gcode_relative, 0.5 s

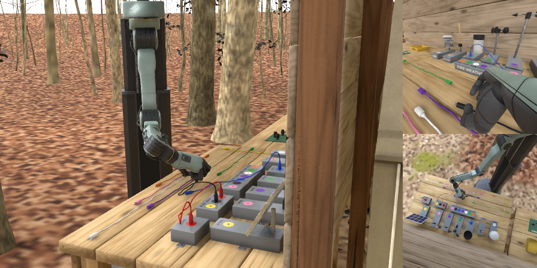R 504 172 32, -51 27 -82, 36 93 8, 13, tips 22 33 128, 23 79 130, 8 52 90, -13 48 79. Base. Camera 2248 -109 625, -96 17 -23, 18 98 -2

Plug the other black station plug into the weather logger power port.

G91 G1 X-17.5 Y6.4 Z-25.1 A0.0 B0.0 C0.6 S11.0
M100 (thumb) 0.0 1.7 0.2
M100 (index) 0.1 -1.1 0.0
